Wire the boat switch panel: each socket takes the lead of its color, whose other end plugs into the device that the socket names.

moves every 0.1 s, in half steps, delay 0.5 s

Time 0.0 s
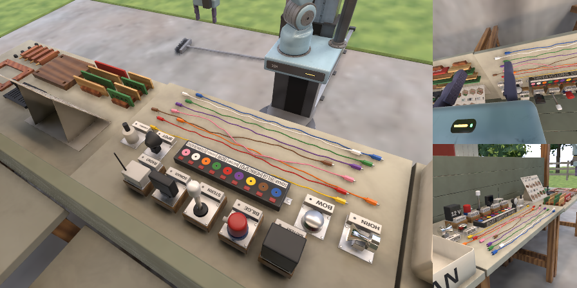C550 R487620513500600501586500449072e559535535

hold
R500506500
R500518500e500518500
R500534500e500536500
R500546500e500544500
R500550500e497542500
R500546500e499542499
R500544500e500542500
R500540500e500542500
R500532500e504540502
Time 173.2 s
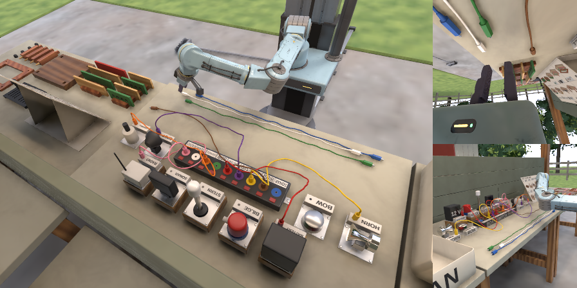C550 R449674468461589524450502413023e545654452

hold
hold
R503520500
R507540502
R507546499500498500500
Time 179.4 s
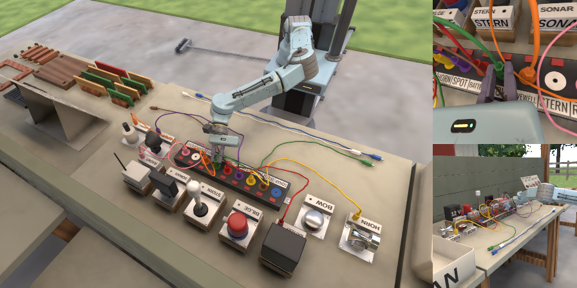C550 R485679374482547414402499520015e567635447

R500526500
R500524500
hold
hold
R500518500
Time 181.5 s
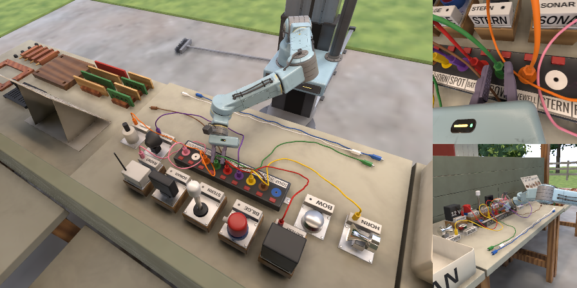C550 R485680374482548414402498520023e568636446

R468444534534500494500
R462432539546500491500e455452521
R469426544552500489500e450454525
R485424543552502489500e454452527
R516438534549508486500e479458521
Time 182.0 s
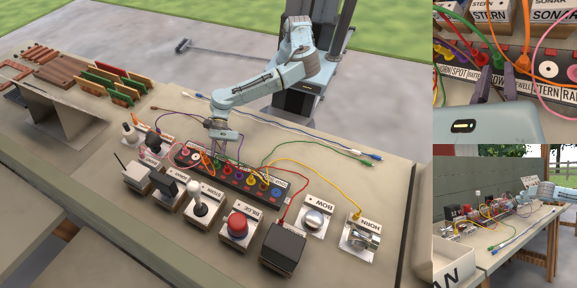C550 R484677380483551416402498519023e569633447

R553468517541520480500e512472508
R585494502528532475500e548482494
R607504491517540474500
R615506488511546474500
R621508486510548472500
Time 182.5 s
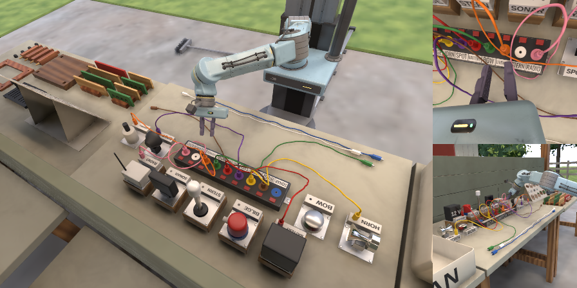C550 R479657392488585449402499521023e557617454

R620508487509546474500
R620508487509546474500
R620510487509546474500e576490504
R618510489509546474500e570492507
R618516486509546474500e565490509
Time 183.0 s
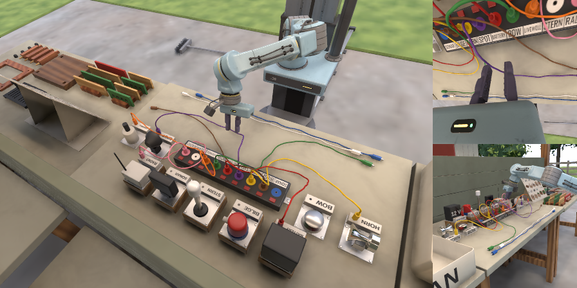C550 R503656391494594467416513553023e571613452

R617518487510546472500e559490512
R617518487511546474500e557492513
R620520487510548475500e559494515
R618520486509548474500e556494517
R618520486509546474500e551496516
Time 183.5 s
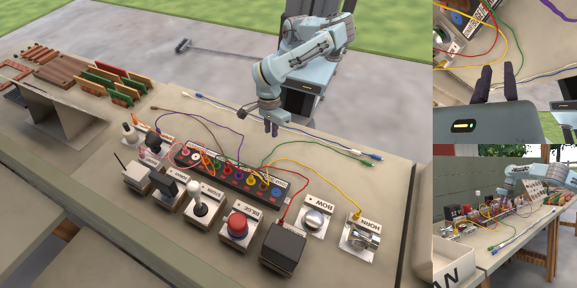C550 R539659387505597476455524586023e596608454

R618520486509546474500e550496517
R618520486509546474500e549498518
R618520486509546474500e547500517
R616518486510546475500e546502518
R617522484510548475500e546504518
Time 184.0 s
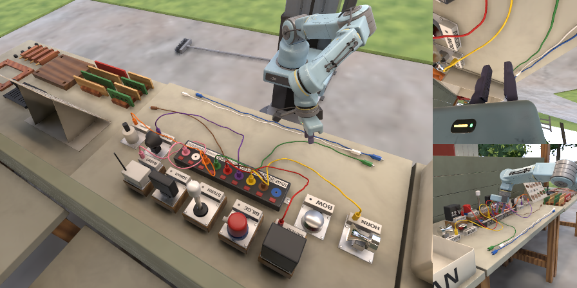C550 R570665384518596479502521598023e611607458

R614526484509546474500e544510517
R596534487507536481500e542518511
R570544491503518489500e534526505
R543544494500504497500
R524536497
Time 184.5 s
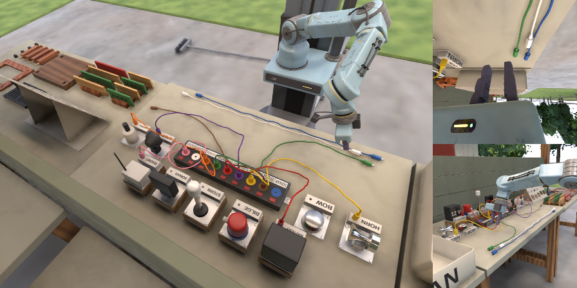C550 R602670380530592476547508588023e624607463

R510522499
R503510500
hold
hold
hold
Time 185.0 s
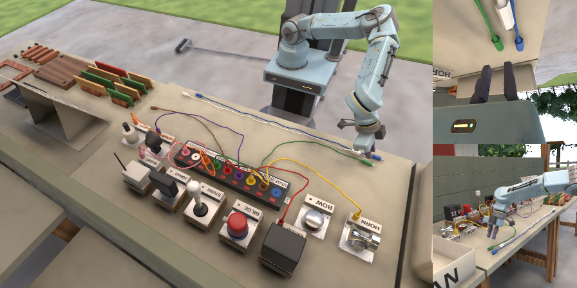C550 R620681378534590473561500579023e632613464

R496518501500496500500
R493536501500494500500
R494544500500494500500
R499538499500494500500
R500528500
R500520500
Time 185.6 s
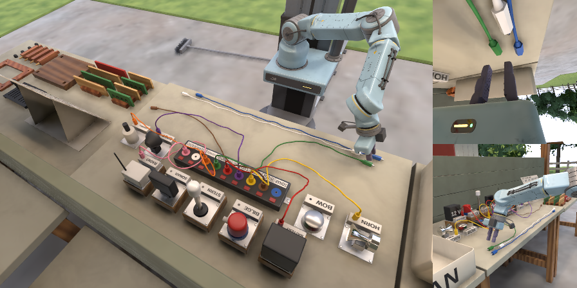C550 R620682378534590473561501579023e633614464

hold
R500504500
R500504500500500500477
hold
hold
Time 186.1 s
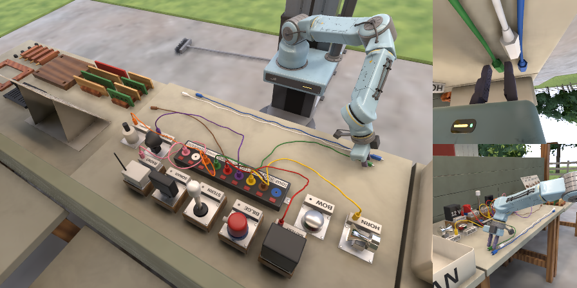C550 R619691378535590475557500582023e632619461

hold
hold
hold
hold
hold
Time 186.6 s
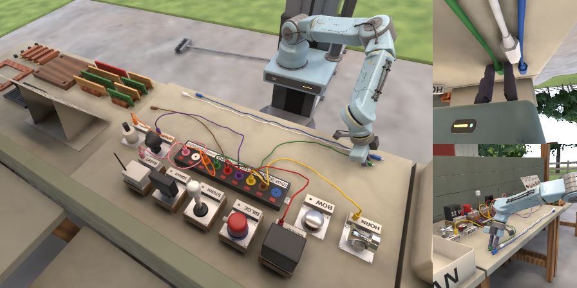C550 R619692378536590475557500582016e632619461

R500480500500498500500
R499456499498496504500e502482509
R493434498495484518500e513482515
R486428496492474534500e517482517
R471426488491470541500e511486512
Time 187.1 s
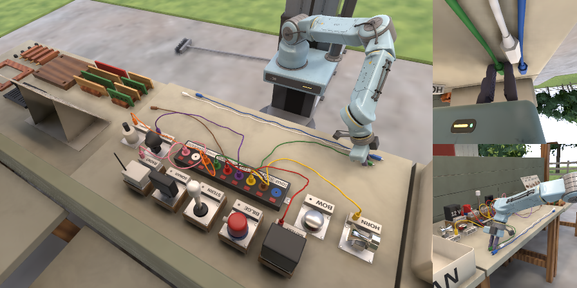C550 R619692378536590475557500582015e632619461

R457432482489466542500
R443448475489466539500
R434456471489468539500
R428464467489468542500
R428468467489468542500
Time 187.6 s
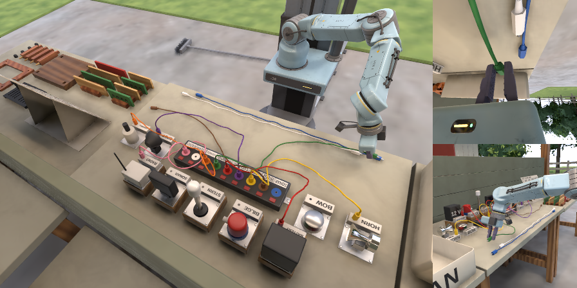C550 R617678377524594475544513589016e633615464

R424470466489468539500
R423468464488468540500
R426472462488468540500
R427470460489468542500
R426468459489468542500e477528480
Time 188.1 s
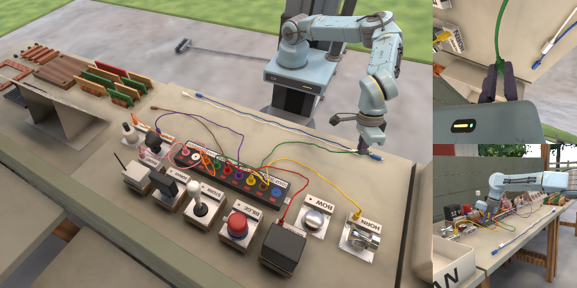C550 R600665369496595469506531595013e631616462

R430468458488466540500
R432470456488466540500
R432470453489468539500
R434476449489468542500
R439488450489466542500
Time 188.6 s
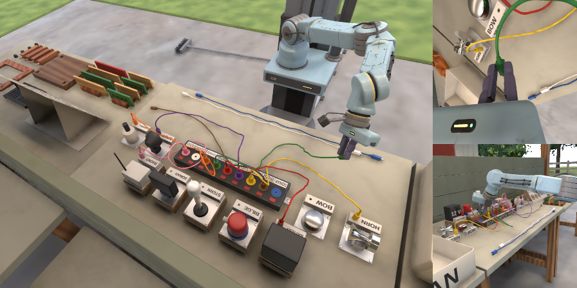C550 R580656359473585455465535587013e625621457

R456518456488466540500
R469548468488468540500e506564486
R486566481489470539500e524578494
R495568491492472536500e528574502
R500568497493480525500e521564500
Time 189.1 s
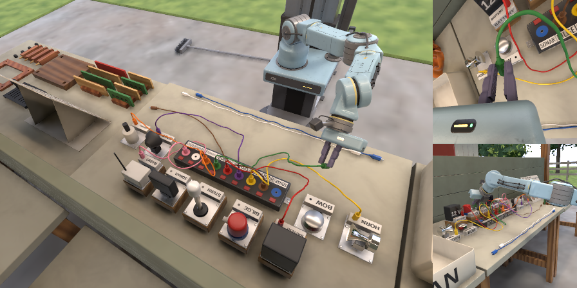C550 R562649346462568437429522567013e616627452

R499568499497492511500
R500558500
R500546500
R500522500
R500508500
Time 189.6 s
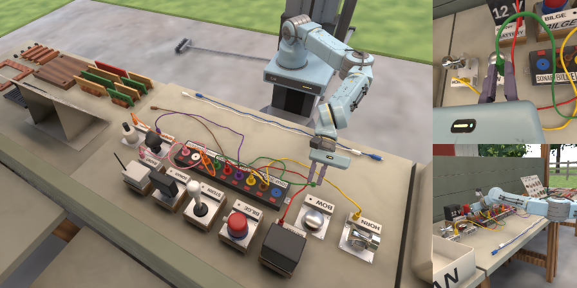C550 R557663340463548421409499542013e618643449

hold
hold
hold
R500502500490500506500
R501504499478500511500
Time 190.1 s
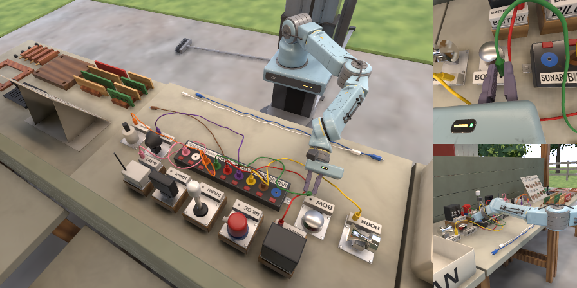C550 R557675340463546420409497541013e619653449

R501504499474500513500
R500502500474500513500
R501502501472500514500
R503502500474500513500
R500502500484498506500
R500500500494498502500
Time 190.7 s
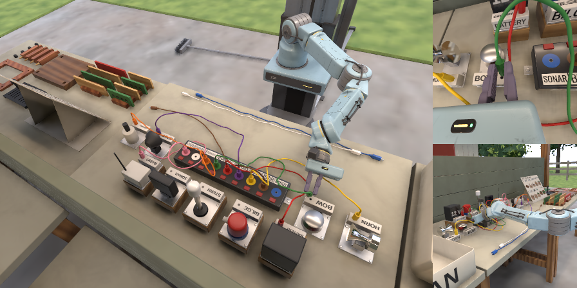C550 R557675340461534414409497541013e622660451

R500500500499500501500
hold
hold
hold
hold
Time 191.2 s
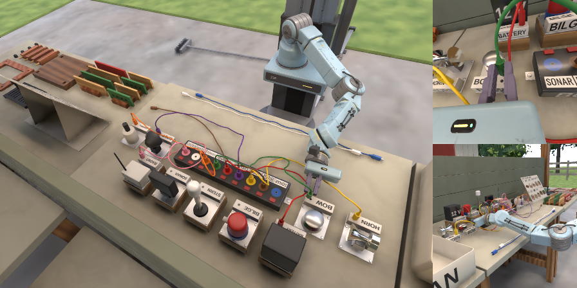C550 R558675340460515410408497540013e621675454

hold
hold
hold
hold
hold
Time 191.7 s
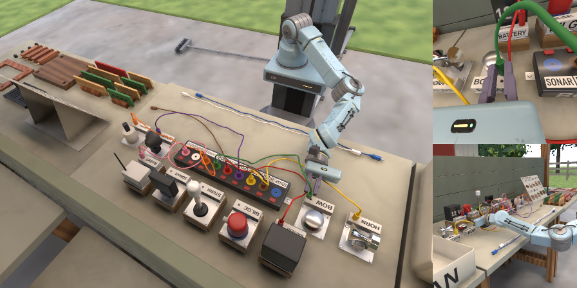C550 R558676340460515410409497540013e622676454

hold
hold
hold
hold
hold
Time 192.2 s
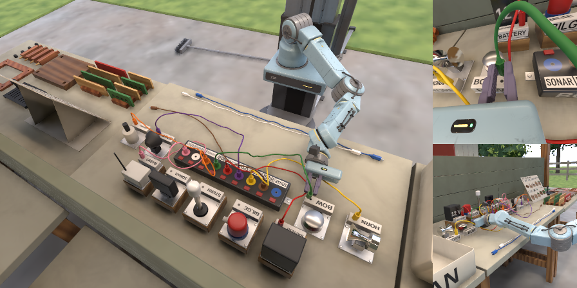C550 R558676340460515410409497540013e622676454

hold
hold
hold
Re506484498
Re510470496
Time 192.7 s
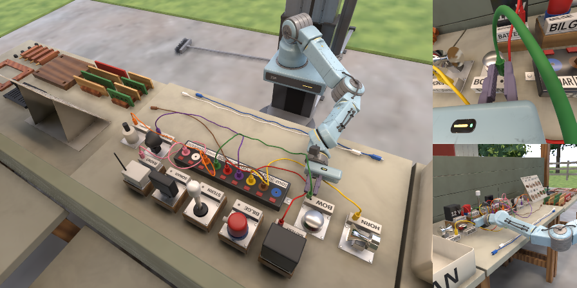C550 R558676340460515410409497540013e622676454

Re510464496
Re509466498
Re507464496
R500502500e507468499
R500500500501500499500e503470497
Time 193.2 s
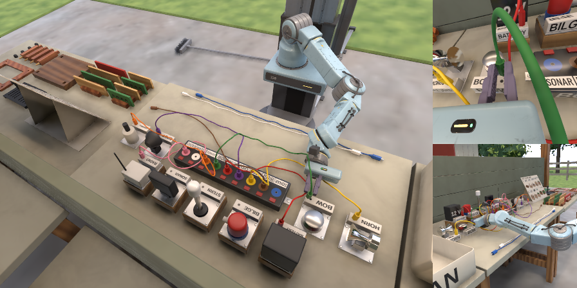C550 R558676340460515410409497540013e622674453

R500500500e503466497
Re502464496
Re503474500
hold
hold
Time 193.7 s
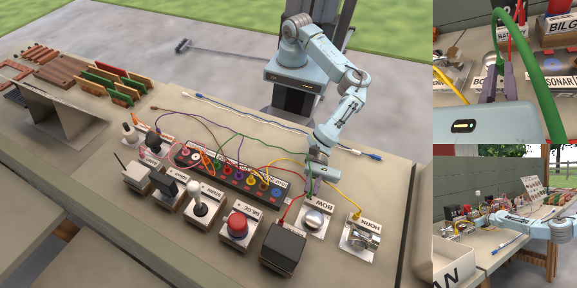C550 R558675340460515410409497540013e624664452

R500502500
hold
hold
R510506499
R517510498
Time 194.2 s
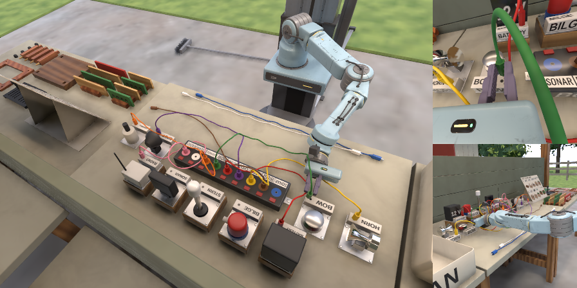C550 R558675340460515410409497540013e624659452

R514512498
R503510500
R500512500
R500512500
R501514501
R501516501
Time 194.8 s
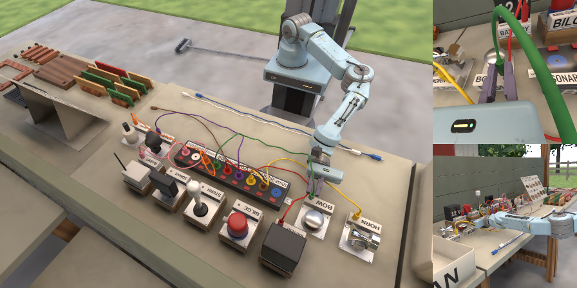C550 R560677340460515410409497540013e625660452

R501516501
hold
hold
R500514503
R501516504
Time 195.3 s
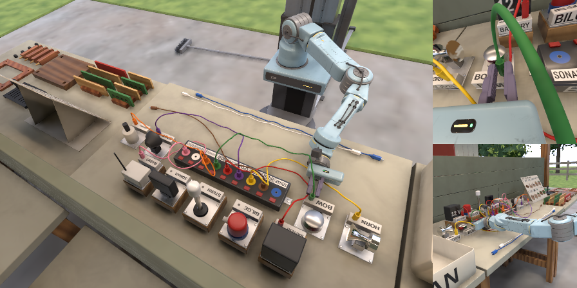C550 R560679340460514410409498540013e625664453

R500518506
R501518507
hold
hold
R501518504
hold
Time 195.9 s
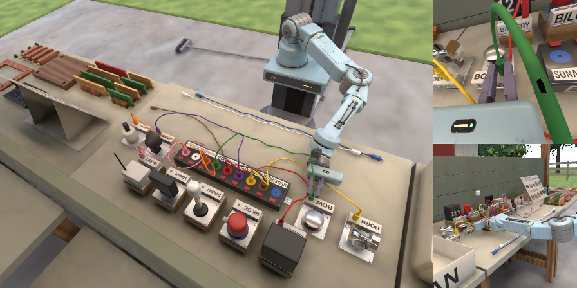C550 R560679340460513409409498540013e625665453

R500520506
R500524506
R501528507
R501530504
R501534504
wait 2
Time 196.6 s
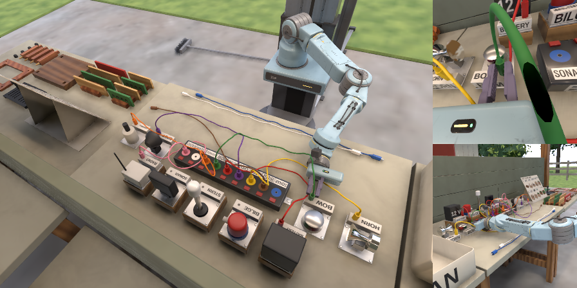C550 R560679340460512409408498540013e626666453

hold
hold
R500512500
R500502500
R501498499
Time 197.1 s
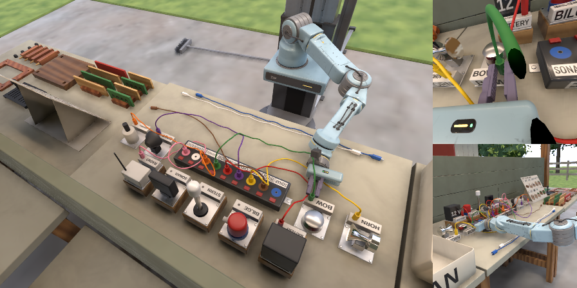C550 R561681341460512409409498540013e626667454

hold
hold
R501498501500500500510
hold
hold
hold
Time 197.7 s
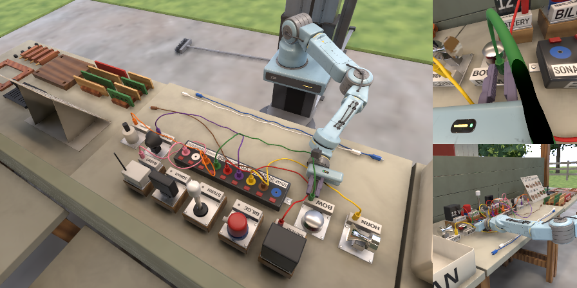C550 R561681341460515410409497540013e626664453

R501502501
R501502504
R502500511
R507496520e522492510
R517492522500500494500
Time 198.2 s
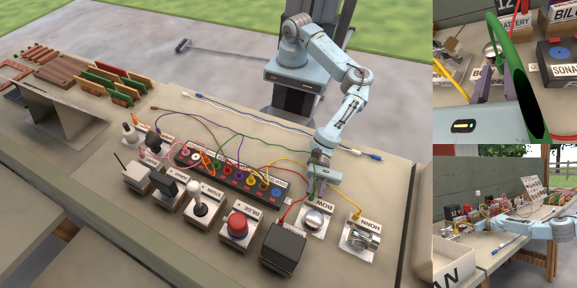C550 R561680341459515410409497541023e627664453

R527490519502502485500
R532490512504504478500
R528488504504504478500
R524490500505504479500
R524490500504504480500
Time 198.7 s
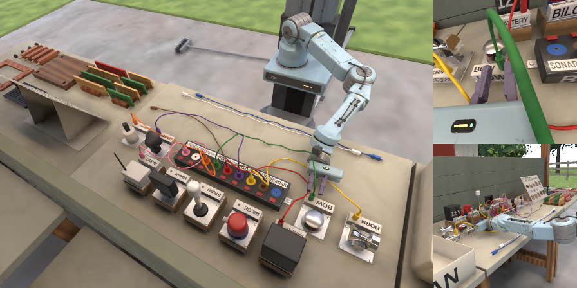C550 R562680344460515410408498540023e629663455

R528482499506506476500
R534476499510508469500
R535466501515508468500
R530464503517506471500
R523464501515504478500
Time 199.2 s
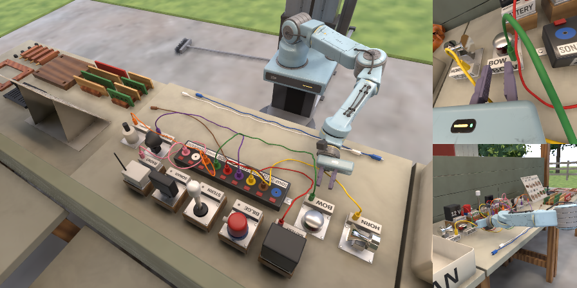C550 R569677346461526412411513544023e634647456

R513474499508502488500
hold
R500504500501500499500
hold
hold
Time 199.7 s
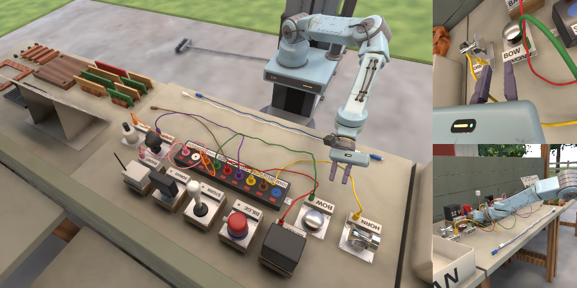C550 R577669346463545418420529552023e625617458

hold
hold
R501502499
hold
hold
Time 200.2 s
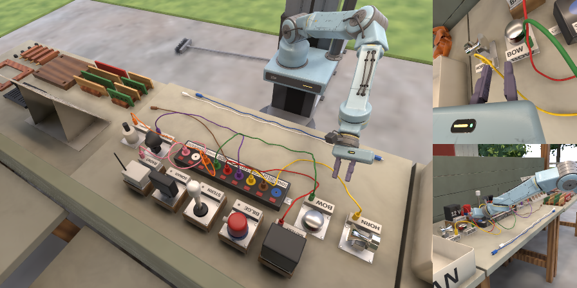C550 R577667346464548420421531553023e618609458

hold
R497478505
R488454513504496502500
R465444536515488505500
R443454556525478510500
R426464547520476520500
R414478523512480529500
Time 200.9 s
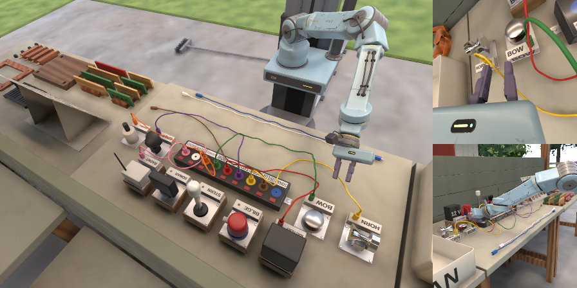C550 R578667346464548420421531553023e618608459

R400492511511480536500
R380488518513478542500
R377490527517478544500
R381496531520478541500e429490504
R382500538523476538500
